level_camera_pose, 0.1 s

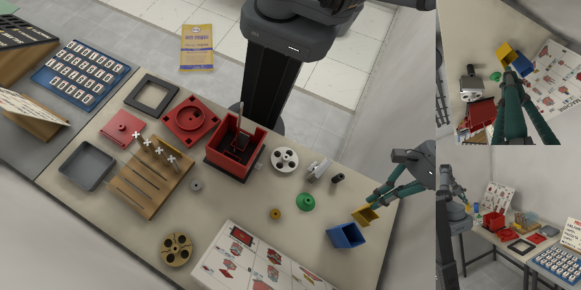R 411 632 117, -33 89 -31, 55 -8 -83, 7. Base. Camera 754, -1 91 41, 100 1 0
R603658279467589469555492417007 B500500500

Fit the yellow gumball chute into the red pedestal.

R600651283471591470532480407000
